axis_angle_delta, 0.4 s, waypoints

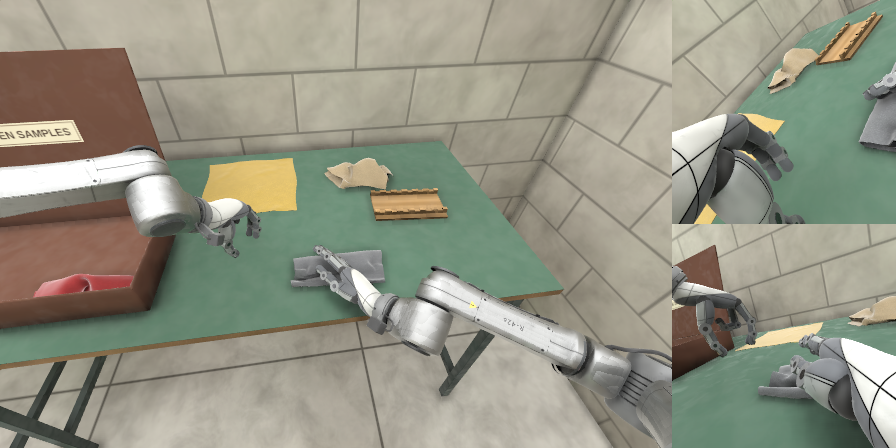R 487 -10 824, 14 80 -58, 97 2 26, 40, tips 30 104 101, 29 155 105, 5 166 110, -18 157 104. L 617 143 880, 8 -4 -100, -86 50 -9, 46, tips 14 -20 134, 26 -82 135, 7 -82 135, -11 -43 71. Base. Camera 134 -10 1373, 72 -9 -69, -12 -99 0

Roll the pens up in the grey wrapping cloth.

right position: 0.5 0.0 -0.2; rotation: 0.45 0.84 -0.29 0.2; gripper: 4.0; thumb: 0.0 0.0 0.0; index: 0.0 0.1 -0.1; middle: 0.0 0.0 0.0; ring: -0.2 -0.2 0.2
left position: 0.0 0.0 0.0; thumb: 0.0 0.0 0.0; index: 0.0 0.1 0.0; ring: 0.0 0.0 0.0
base: 0.0 0.0 0.0
